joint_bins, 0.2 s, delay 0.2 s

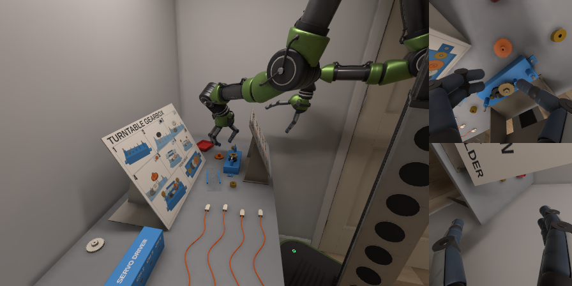R joints -15 -31 120 0 -83 0, 357 -147 181, 68 19 -71, 68 18 71, 126, tips 0 -75 146, 12 74 147, -12 74 147. L joints -7 11 68 38 -87 76, 490 102 86, 0 2 -100, -29 -96 -2, 48, tips 0 33 129, 12 -32 130, -12 -32 131. Torso joints 837. Base. Camera -22 749 443, 61 -69 -39, -75 -66 1

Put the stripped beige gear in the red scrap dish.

128 128 128 128 128 128 255 128 128 128 128 128 128 128 128 128 123 128 123 114 111 90 97 128 128 128 128 128 128 128 128 128 128 128 128 128
